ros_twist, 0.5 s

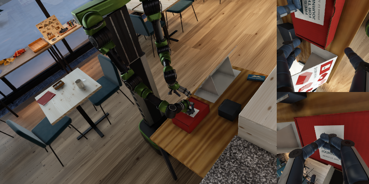R 553 27 931, 1 51 -86, 10 -86 -50, 0, tips 0 -5 142, 12 3 145, -12 5 145. L 424 76 965, 44 28 -85, -86 -13 -49, 102, tips 0 60 146, 12 -58 147, -12 -60 147. Base. Camera 1295 -563 2102, -70 25 -66, 56 77 -30

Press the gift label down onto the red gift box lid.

right_twist: {linear: {x: -0.004, y: 0.004, z: -0.014}, angular: {x: -0.03, y: 0.00, z: 0.01}}
right_gripper: {position: 0.000}
right_thumb: {thumb_x: 0.000, thumb_y: -0.021, thumb_z: 0.012}
right_index: {index_x: 0.000, index_y: 0.018, index_z: 0.009}
right_middle: {middle_x: 0.000, middle_y: 0.015, middle_z: 0.009}
left_twist: {linear: {x: -0.064, y: 0.081, z: 0.096}, angular: {x: -0.06, y: -0.21, z: -0.02}}
left_gripper: {position: 0.126}
left_thumb: {thumb_x: 0.000, thumb_y: 0.016, thumb_z: -0.001}
left_index: {index_x: 0.000, index_y: -0.015, index_z: 0.001}
left_middle: {middle_x: 0.000, middle_y: -0.009, middle_z: 0.002}
cmd_vel: {linear: {x: 0.000, y: 0.000}, angular: {z: 0.000}}
